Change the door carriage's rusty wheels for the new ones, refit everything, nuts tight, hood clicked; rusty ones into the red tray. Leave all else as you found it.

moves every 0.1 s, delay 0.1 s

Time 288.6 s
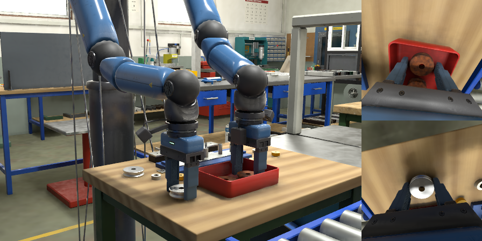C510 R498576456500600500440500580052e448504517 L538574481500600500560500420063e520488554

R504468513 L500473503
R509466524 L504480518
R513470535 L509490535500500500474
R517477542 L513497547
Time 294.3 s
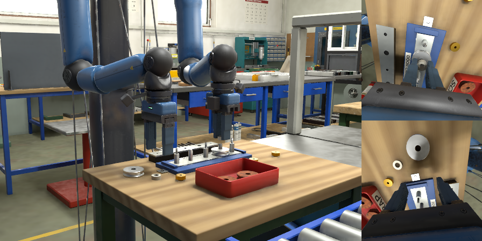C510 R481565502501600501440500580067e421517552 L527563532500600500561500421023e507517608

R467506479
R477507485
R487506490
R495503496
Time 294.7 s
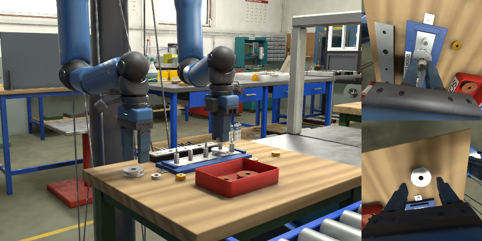C510 R468568494500600500440500580067e417517555 L527564532500600500561500421023e507517608

L500500500
hold
hold
R500507500 L500502500
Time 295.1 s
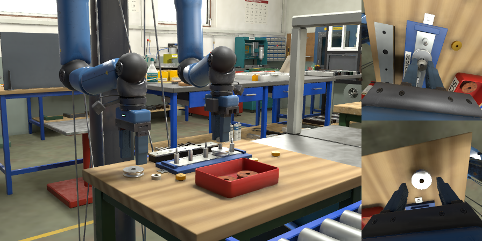C510 R468568493500600500440500580067e417517555 L527564532500600500561500421023e507517608

R500514500 L499504499
R500517500 L499505499
R500516500 L500506499
R500512500 L500508500
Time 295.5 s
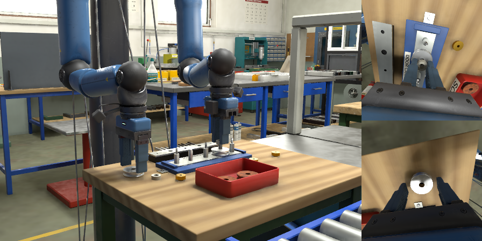C510 R468574493500600500440500580067e417517555 L526566531500600500561500421023e507517608

R500507500500500500475 L500509500
R500504500 L500508500
L500505499
hold
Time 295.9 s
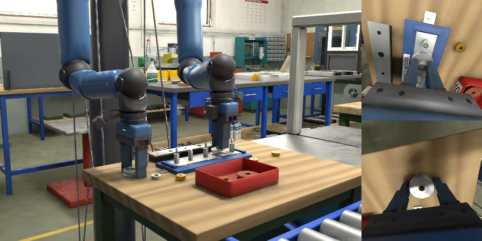C510 R468577493500600500440500580054e417517555 L527569531500600500561500421023e507517608

hold
hold
hold
L500500500500500500510
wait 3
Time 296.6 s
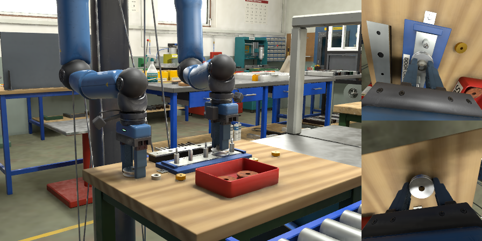C510 R468577493500600500440500580053e417517555 L527569531500600500561500421024e507517608

hold
L500500500
R500497500 L500499500
R500493500 L500496500
R504486503 L500493500
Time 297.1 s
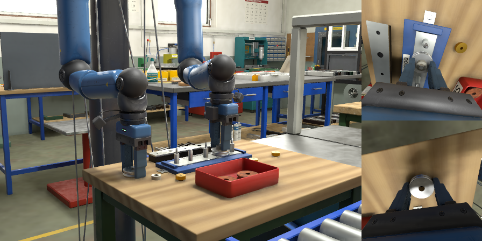C510 R468577493500600500440500580053e417517555 L527569531500600500561500421033e507517608

R511478507 L500491500
R521473512 L501488501500488500500
R530473516 L502486501500466500500
R535475519 L507486502500452500503
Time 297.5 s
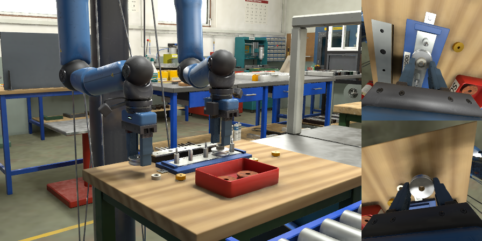C510 R473569496500600500440500580053e418517554 L527565531500600500567500425033e507517608

R537478521 L513487503500448500500
R539483521 L519489504500447500500
R540487522 L522493505500447500500
R538494522 L524497505500448500500
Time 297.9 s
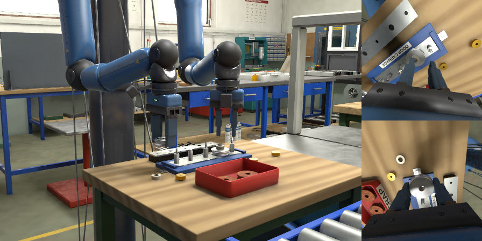C510 R489559505500600500440500580053e424517549 L532560532500600500600500493033e508517607

R534504519 L524500506500448500500
R525511514 L524501506500447500500
R513514507 L524502505500447500500
R504512503 L524504505500447500500
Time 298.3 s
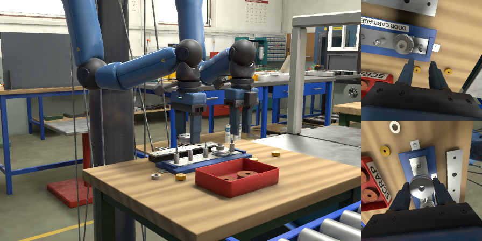C510 R503560514499600500440500580053e432516547 L543559535500600500574500568036e510516606

R501506501 L523505505500447500500
L522506506501447500500
L523506506501448500500
L523507505500448499500
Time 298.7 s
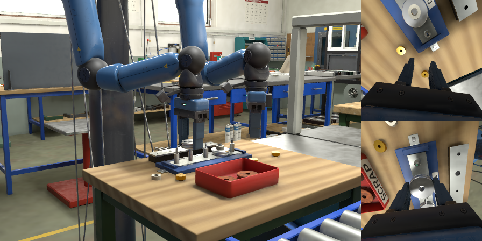C510 R505564515500600500440500580053e433516547 L553562537500600500501500600036e513516604

L522507505500448499500
L520507505500447500500
L518507504500447500500
L514507503500448499500
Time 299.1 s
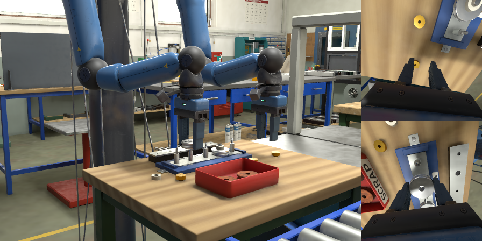C510 R505564515500600500440500580053e433516547 L563565540499600500428499569036e516515603

L511507503500448499500
L509507503500447500500
L506506502500447500500
L503504500500459500500
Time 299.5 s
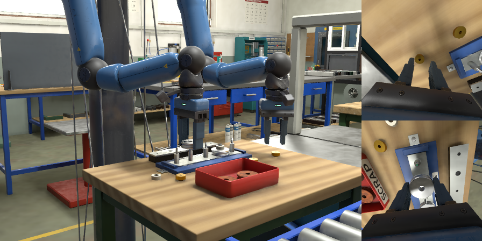C510 R505564515500600500440500580053e432516547 L569568541499600500400499495036e518515602

L501501500500481499500
hold
L499499500500500500500
hold
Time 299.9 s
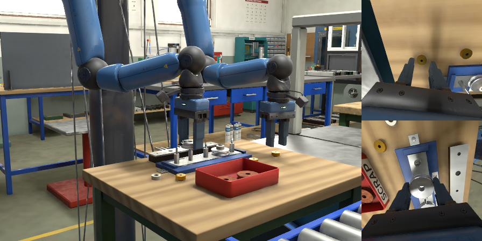C510 R505564515500600500440500580053e433516547 L570569541500600500409500459036e518515602

R500500500
R500502500
R500503500
R500504500
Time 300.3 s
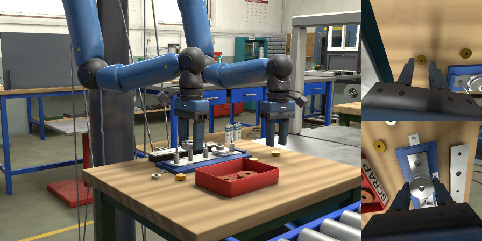C510 R505565514500600500440500580053e432516547 L570569541500600500409500459036e518515602

R499507500
R499510500 L500500501
R500512500
R500513501
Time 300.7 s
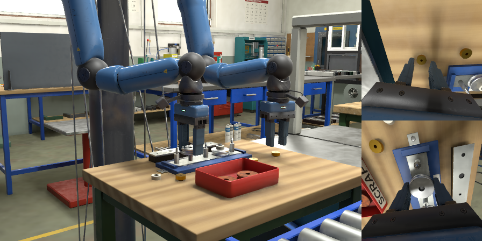C510 R505569514500600500440500580053e432516547 L570569541500600500409500459036e518515602

R500510501
R500506500
R500503500
hold
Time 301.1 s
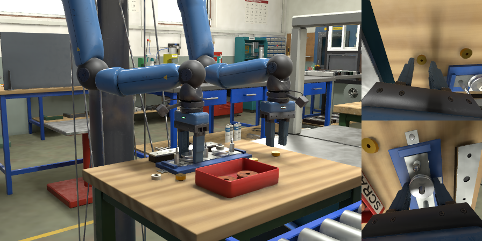C510 R505573514500600500440500580053e432516547 L570569541500600500409500459036e518515602

hold
R499500500500500500512
hold
hold
R500500500
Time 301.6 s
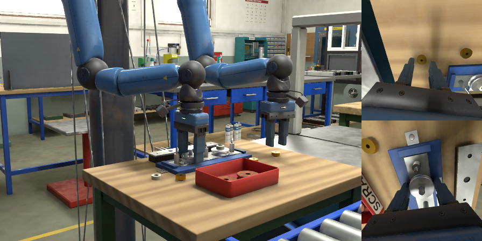C510 R505573514500600500440500580064e432516547 L570569541500600500409500459036e518515602

R500499500
R500495500
R500490500
R500484501
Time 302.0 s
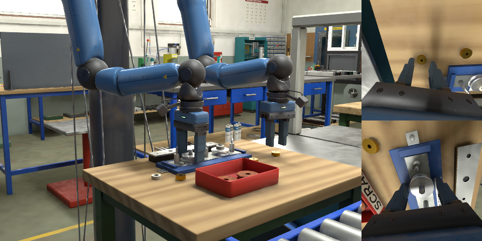C510 R505572514500600500440500580065e432516547 L570569541500600500409500459036e518515602

R499479499
R493477491
R485479481500500500472
R477486472
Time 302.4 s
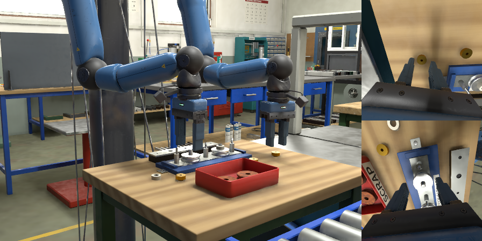C510 R503563512500600500440500580065e432516547 L570569541500600500409500459036e518515602

R472493465
R471499462
R471505463
R474512467
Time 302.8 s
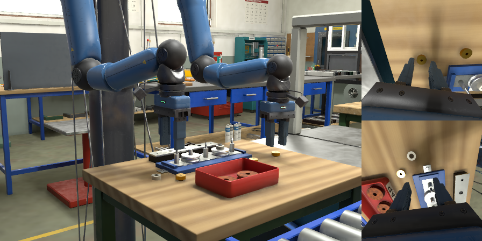C510 R490561496500600501440500580045e429516545 L570569541500600500409500459036e518515602

R479518473
R487519483
R494517492
R498510497
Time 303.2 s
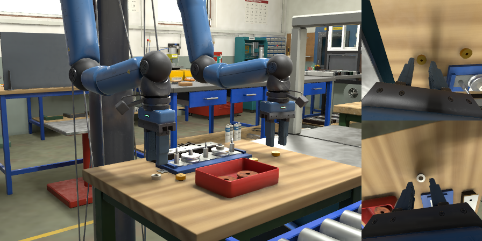C510 R483568486500600501440500580037e428516543 L570569541500600500409500459036e518515602

hold
hold
R500505500
R500512500
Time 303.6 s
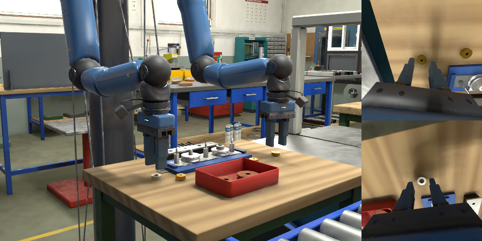C510 R482570486500600500440500580037e428516543 L570569541500600500409500459036e518515602

R500514501
R500513501
R500510500
R500506500
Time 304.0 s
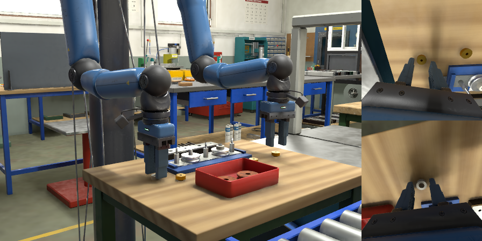C510 R482576486500600500440500580037e428517544 L570569541500600500409500459036e518515602

hold
hold
R500500500500500500475
hold
hold
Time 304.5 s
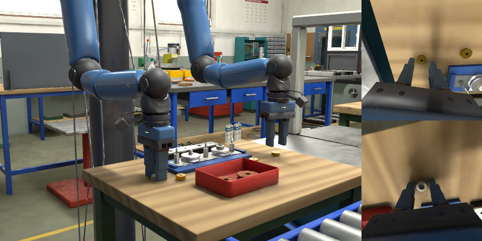C510 R482577486500600500440500580037e428517544 L570569541500600500409500459036e518515602

hold
hold
hold
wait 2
R500496500
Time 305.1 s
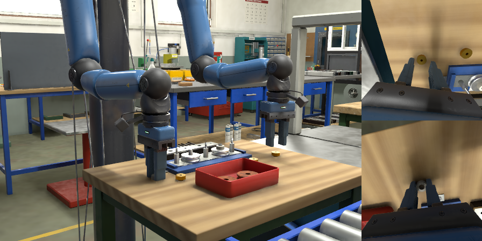C510 R483577486500600500440500580023e428517543 L570569541500600500409500459036e518515602

R501490501
R505480507
R511471514
R518470524
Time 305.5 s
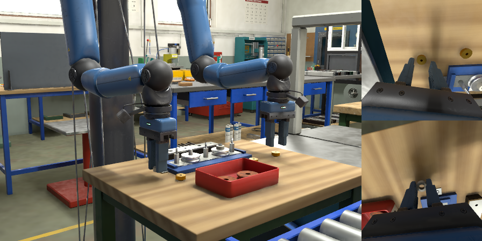C510 R484571488500600500440500580023e428517544 L570569541500600500409500459036e518515602

R524473532
R528478536
R529484537
R528494536
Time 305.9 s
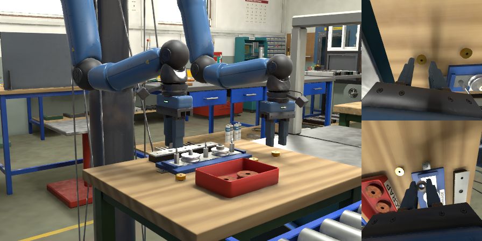C510 R495560502500600500440500580023e429516545 L570569541500600500409500459036e518515602

R526503533
R517511522
R508515511
R503510504
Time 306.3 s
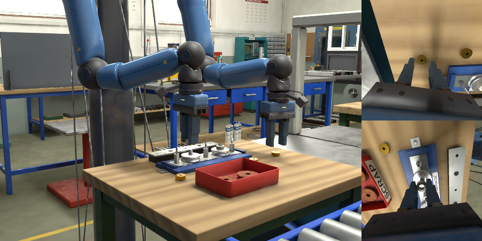C510 R504562514500600500440500580023e433516547 L570569541500600500409500459036e518515602

hold
hold
hold
R500502500
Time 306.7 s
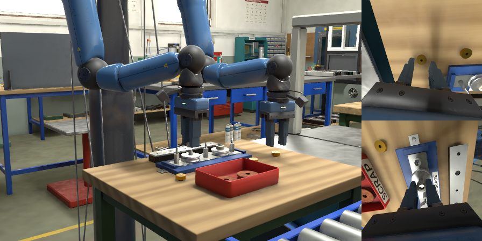C510 R505563514500600500440500580023e433516547 L570569541500600500409500459036e518515602

R499505500
R499506500
R500506500
R500507500
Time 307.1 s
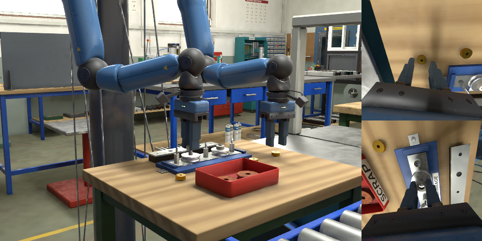C510 R505566514500600500440500580023e432516547 L570569541500600500409500459036e518515602

R500508500
R500507500
R499505500
hold
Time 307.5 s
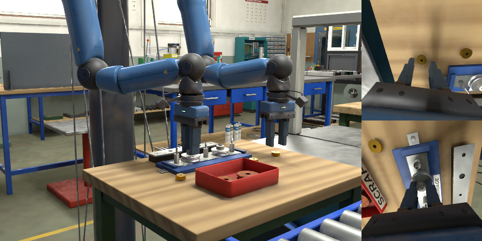C510 R505569514500600500440500580023e432516547 L570569541500600500409500459036e518515602

R500501500
hold
hold
R500500500500500500510
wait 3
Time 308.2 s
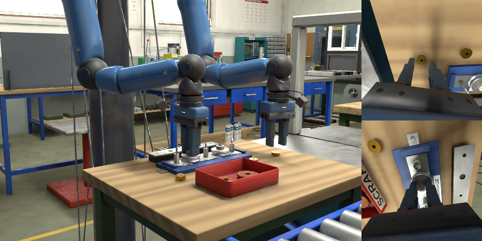C510 R504569514500600500440500580023e432516547 L570569541500600500409500459036e518515602

hold
hold
R500499500
R500496500
R500493500
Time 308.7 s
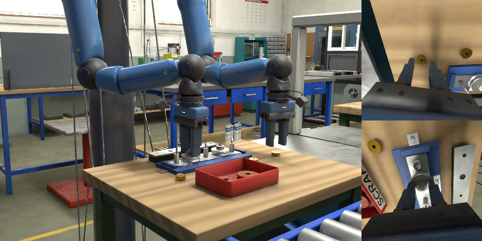C510 R504569514500600500440500580033e432516547 L570569541500600500409500459036e518515602

R500491500
R499489507
R498487519
R496489532500500500520
